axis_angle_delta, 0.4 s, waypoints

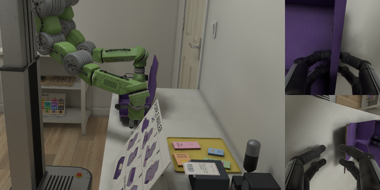R 476 -285 49, -2 62 -79, -4 79 62, 29, tips 18 -23 147, 18 22 147, -18 23 146, -18 -23 147. L 490 112 13, 2 0 -100, -10 99 0, 6, tips 19 12 144, 18 -10 142, -18 -11 142, -18 10 144. Base. Camera 472 -1681 689, 2 94 -34, 100 0 5

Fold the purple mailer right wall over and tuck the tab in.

right position: 0.1 -0.3 -0.9; rotation: -1.00 -0.04 0.00 16.4; index: 0.0 0.0 0.0; middle: 0.0 0.0 0.0; ring: 0.0 0.0 0.0
left position: -0.3 0.1 -1.5; rotation: -0.43 0.60 0.67 0.5; gripper: 0.4; thumb: 0.0 -0.3 0.0; index: 0.0 -0.1 0.1; middle: 0.0 0.2 0.0; ring: 0.0 -0.5 -0.2
base: 0.0 0.0 0.0
